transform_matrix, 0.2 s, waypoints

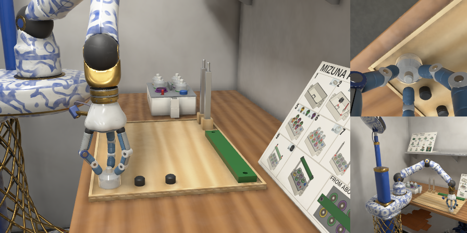R 285 -491 53, 1 -2 -100, 93 38 0, 32, tips 0 -24 146, 21 12 146, -21 12 147. Base. Camera 315 -1283 394, 14 95 -28, 99 -15 0
matrix: -0.377 0.926 0.013 0.285 0.926 0.377 -0.021 -0.491 -0.024 0.004 -1.000 0.053; gripper: 0.032; thumb: 0.000 -0.024 0.146; index: 0.021 0.012 0.146; middle: -0.021 0.012 0.147
base: 0.000 0.000 0.000

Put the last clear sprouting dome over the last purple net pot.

matrix: -0.377 0.926 0.012 0.285 0.926 0.377 -0.021 -0.491 -0.025 0.003 -1.000 0.054; gripper: 0.022; thumb: 0.000 -0.018 0.147; index: 0.018 0.010 0.147; middle: -0.015 0.009 0.147
